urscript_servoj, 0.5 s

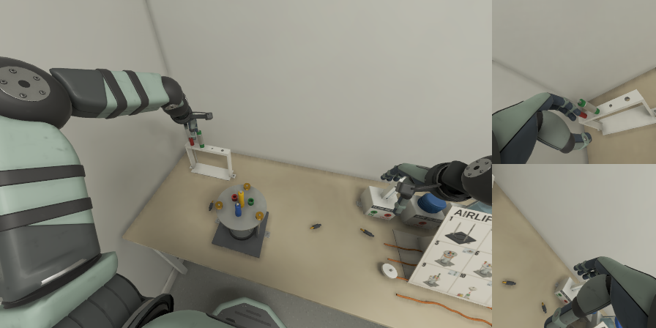R joints 168 44 31 126 51 -7 -20, 455 -247 361, 1 0 -100, 100 0 1, 81, tips 13 -10 103, 18 89 104, 3 90 105, -11 90 102. L joints 144 28 17 90 41 -9 -11, 595 359 309, 1 0 -100, -89 -45 -1, 32, tips 13 -17 104, 20 -62 106, 5 -62 105, -8 -33 55. Torso joints 745. Base. Camera 131 22 718, 65 19 -73, 28 -96 0
servoj([2.9349, 0.7631, 0.5442, 2.2068, 0.8981, -0.1285, -0.3415]) # right
rq_move(0) # right
set_thumb([0.013, -0.010, 0.103]) # right
set_index([0.018, 0.089, 0.104]) # right
set_middle([0.003, 0.090, 0.105]) # right
set_ring([-0.011, 0.090, 0.102]) # right
servoj([2.5135, 0.4939, 0.3030, 1.5684, 0.7097, -0.1578, -0.1892]) # left
rq_move(155) # left
set_thumb([0.013, -0.017, 0.104]) # left
set_index([0.020, -0.062, 0.106]) # left
set_middle([0.005, -0.062, 0.105]) # left
set_ring([-0.008, -0.033, 0.055]) # left
set_torso([0.745])
set_base([0.000, 0.000, 0.0000])

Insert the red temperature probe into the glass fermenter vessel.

servoj([2.9365, 0.7639, 0.5440, 2.2084, 0.8990, -0.1287, -0.3411]) # right
servoj([2.1904, 0.5303, 0.2438, 1.0100, 0.4093, -0.4349, -0.5414]) # left
rq_move(154) # left
set_thumb([0.012, -0.017, 0.104]) # left
set_ring([-0.009, -0.034, 0.055]) # left
set_base([0.000, 0.000, -0.0002])
